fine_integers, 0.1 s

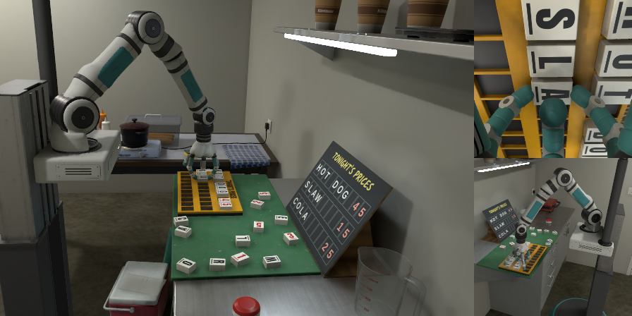R 473 286 48, 0 0 -100, 58 -82 0, 95, tips 0 -119 127, 112 -36 129, 16 21 147, 13 -17 93, -27 -10 147. Base. Camera 365 -1251 653, 15 93 -32, 99 -14 5
47257,28587,4826,-29926,-9525,30,9504,0,-11862,12731,11150,-3617,12930,1628,2110,14726,1262,-1714,9307,-2650,-1004,14686,0,0,0

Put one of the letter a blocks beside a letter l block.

47272,28593,4857,-29927,-9523,19,9981,0,-11809,12727,11171,-3644,12974,2128,2810,14726,1269,-1648,9341,-3450,-1304,14586,-5,0,0
